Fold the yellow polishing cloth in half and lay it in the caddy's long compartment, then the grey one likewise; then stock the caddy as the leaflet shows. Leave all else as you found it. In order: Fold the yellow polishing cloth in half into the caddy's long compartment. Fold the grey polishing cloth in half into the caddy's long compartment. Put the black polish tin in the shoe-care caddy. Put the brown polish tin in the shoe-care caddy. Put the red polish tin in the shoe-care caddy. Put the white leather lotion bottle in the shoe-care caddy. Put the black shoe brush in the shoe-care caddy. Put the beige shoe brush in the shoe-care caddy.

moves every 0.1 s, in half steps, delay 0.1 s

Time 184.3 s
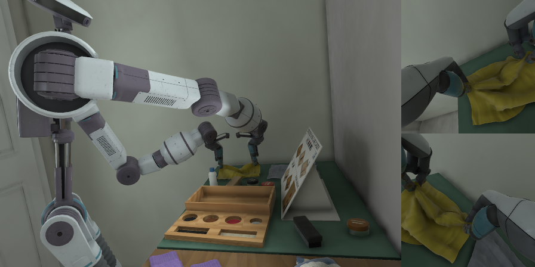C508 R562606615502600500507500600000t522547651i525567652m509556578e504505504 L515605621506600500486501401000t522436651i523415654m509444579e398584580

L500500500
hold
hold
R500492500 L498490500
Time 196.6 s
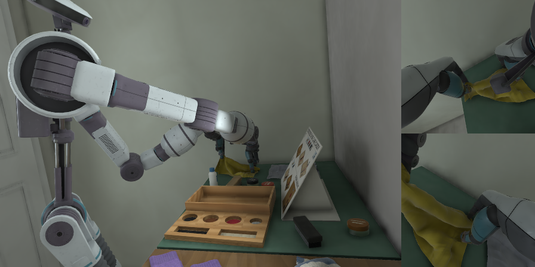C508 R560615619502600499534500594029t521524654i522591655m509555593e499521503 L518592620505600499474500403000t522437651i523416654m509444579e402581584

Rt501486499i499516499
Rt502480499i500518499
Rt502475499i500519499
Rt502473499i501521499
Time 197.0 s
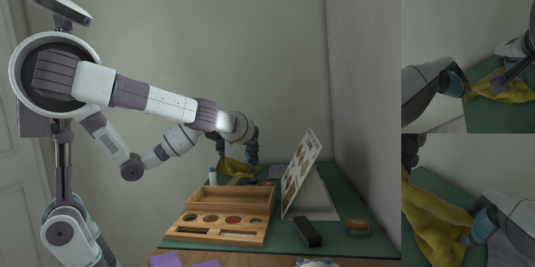C508 R560616619502600499534500594045t522516652i521607654m509555593e499521503 L518592620505600499474500403000t522437651i523416654m509444579e402581584

Rt502472498i501519498
R502510498t502474496i501518497
R502512500t500479495i501517497
R502510500t500485495i501514495
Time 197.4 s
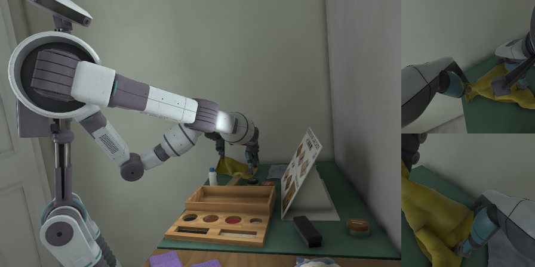C508 R560616619502600500534500594086t524486651i522630652m509555593e499522502 L518591620505600499474500403000t522437651i523416654m509444579e402581584

R500510498t499490496i500500501
R500510498i499494503
R500508498t501500499i499491504
R500510498t502504501i500491503
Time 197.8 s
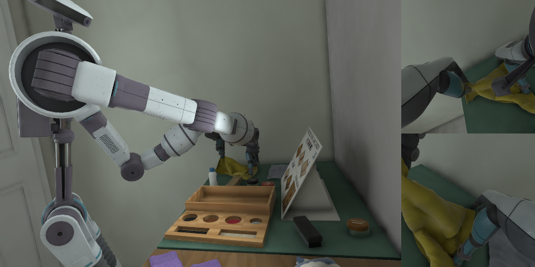C508 R560617619502600500534500594101t523473646i522634651m509555593e497522504 L518591620505600499474500403000t522437651i523416654m509444579e402581584

R500514498t500507503i500491503
R500516498t499509504i500491503
Rt498512505i500490503
R500516498t498515506
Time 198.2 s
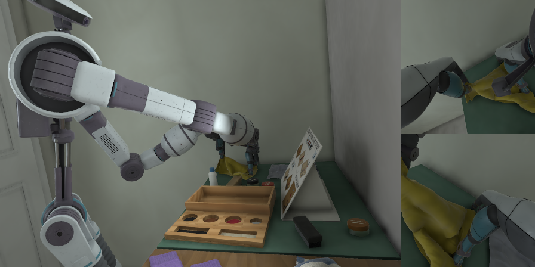C508 R560617619502600500534499594099t523475646i521633651m509555593e497522505 L518591620505600499474500403000t522437651i523416654m509444579e402581584

R502516500t498516506i501489504
Rt498518507i501488504
R502516500t498519507i501487504
R504516500t499519507
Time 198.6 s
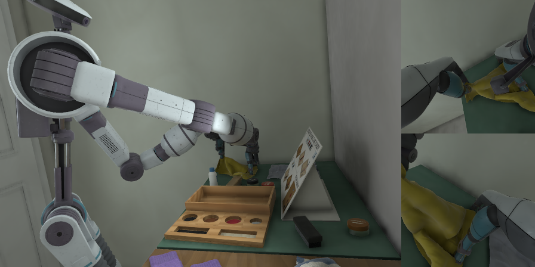C508 R560617620502600500534500594095t521478648i521632652m509555593e496522506 L518591620505600499474500403000t522437651i523416654m509444579e402581584

R504516502t499520506i501487504
Rt499518505
R502516502
R502516502t496510503i501489503
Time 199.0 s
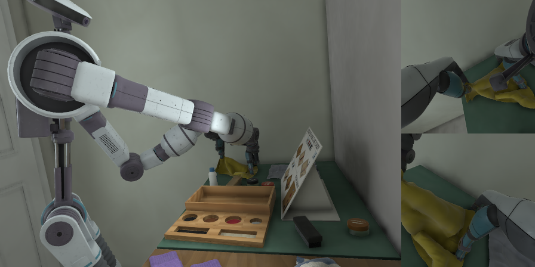C508 R560617620502600499534500594085t520486649i521628653m509555593e494522508 L518591620505600499474500403000t522437651i523416654m509444579e402581584

R502516502t497506502
R502514502t499505502
Rt500498500
R502514500
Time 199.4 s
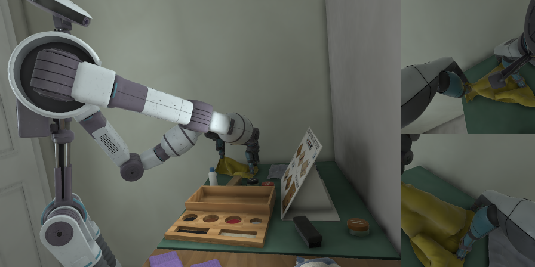C508 R561617621502600500534499594085t519485649i522625654m509555593e494522509 L518591620505600499474500403000t522437651i523416654m509444579e402581584

Rt501498500
R500516500i501493501
hold
R500516498
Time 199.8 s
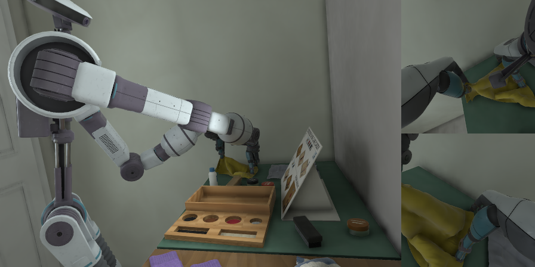C508 R561617622503600501534498594087t520481648i522622654m509555593e492522511 L518591620505600499474500403000t522437651i523416654m509444579e402581584

R500514498t501502501i501493502
R500514500t501502501i501492503
Ri500492502
R498516498t501502501i500495501
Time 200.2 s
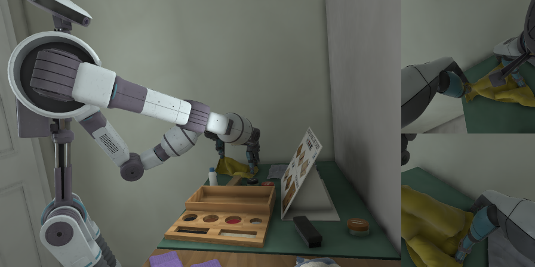C508 R561616623503600502534497594085t520480648i522618656m509555593e490522513 L518591620505600499474500403000t522437651i523416654m509444579e402581584

R498514500i500498500
Ri500502499e463494543
Ri500507498
Ri500510497e481496522
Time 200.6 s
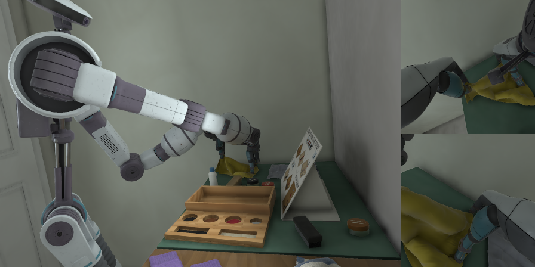C508 R562616624503600502534497594083t521481648i522614657m509555593e486521518 L518591620505600499474500403000t522437651i523416654m509444579e402581584

Ri500512497
Ri500514496
Ri500516495
Rt501500500i500517495
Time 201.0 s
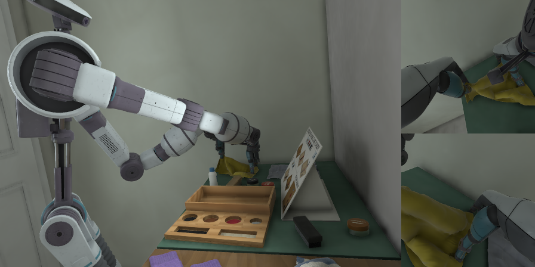C508 R561616623502600501534499594085t520483649i522622655m509555593e484520520 L518591620505600499474500403000t522437651i523416654m509444579e402581584

Ri501513495
Ri501510496
Rt502499500
Ri500501500
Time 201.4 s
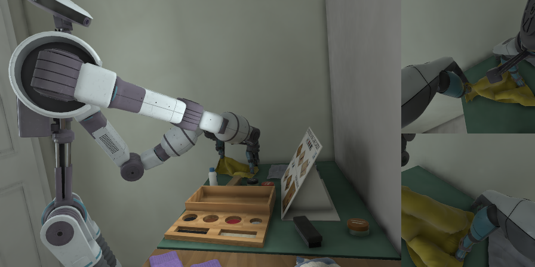C508 R561617623502600498534501594090t520484649i522635650m509555593e484520521 L518591621505600498474500403000t522437651i523416654m509444579e402581584

Rt503498499i499495502
Ri499493503
Rt504498499
Ri500494502
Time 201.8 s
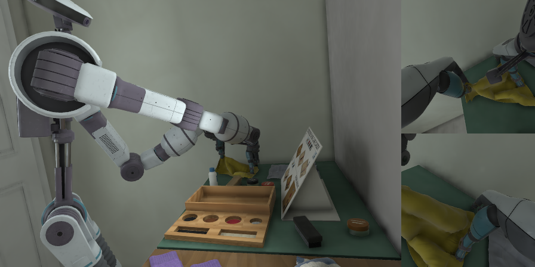C508 R561617623502600499533501594090t521483649i521633652m509555593e484520521 L518591620505600498474500404000t522437651i523416654m509444579e402581584

Rt503499500i500494502
Ri500494502
Ri500494502
Ri500494502
Ri500494502
hold
Ri500493502
R500510498i501493502
R502502498e521508475
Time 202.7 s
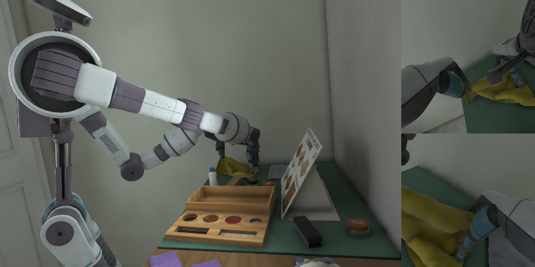C508 R561617623502600500533500594090t521482648i521629653m509555593e484520521 L518591620505600499474500403000t522437651i523416654m509444579e402581584

R502494496e544508448
R503484488t501502502e560504430
R502472480498498502500t499504503e560494430
R503468473498496502500t498504503i499503499e553490435
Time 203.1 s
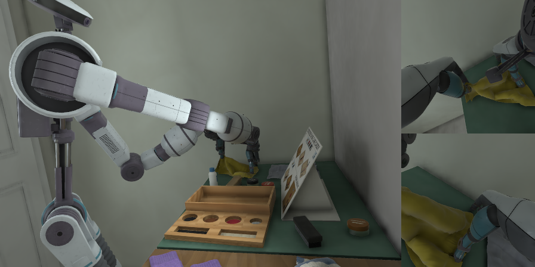C508 R562615623502600499534500594086t523482649i522624654m509555593e492521512 L518591621505600499474500403000t522437651i523416654m509444579e402581584

R503470471498494502500i499505499e543488442
R503476475t499502501e531490458
R500486484e517492474
R499496492500498502500e507498489
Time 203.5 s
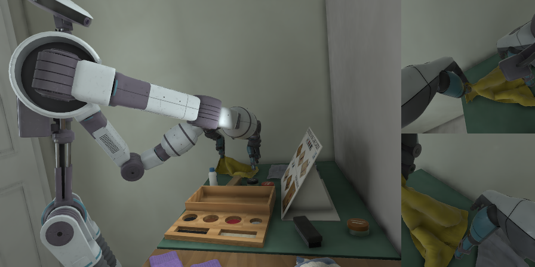C508 R563608617502600498531501595084t522487652i521628653m509555593e503518498 L518591620505600499474500403000t522437651i523416654m509444579e402581584

Re502502498
hold
hold
hold
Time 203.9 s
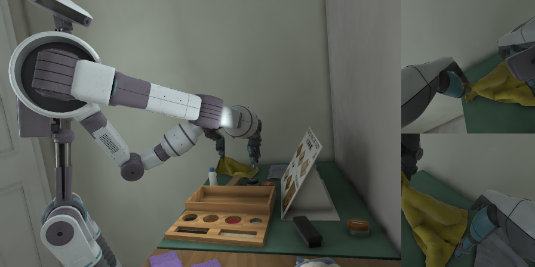C508 R562608616501600498530501595084t522487652i521628653m509555593e503518498 L518591620505600499474500403000t522437651i523416654m509444579e402581584

R500502498
hold
hold
hold
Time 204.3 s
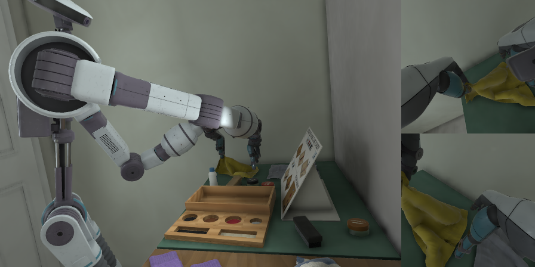C508 R563607616501600498530501595084t522487652i521628653m509555593e503518498 L518591620505600499474500403000t522437651i523416654m509444579e402581584

hold
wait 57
R496500498t500502501i500493502 L500500500500504500500
R490502497500502500500t500506501i500490501 L500500500500508500500
R485502496500504500500t500509501i500488501 L500500500500514500500
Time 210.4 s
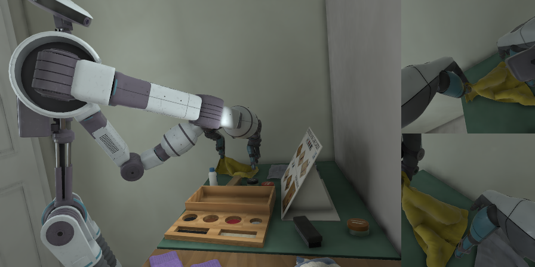C508 R561608616501600498530501595078t522490653i521622655m509555593e504518496 L518592620505600499471500404000t522437651i523416654m509444579e401581585

R483502494502504500500t500510500i500489500 L500500500500520500500e479496523
R483500494t500510500i500490500 L498500502500518500500
R487502493t500510500i500489500 L498500500500512498500
R494500497500502500500t500511500i500489500
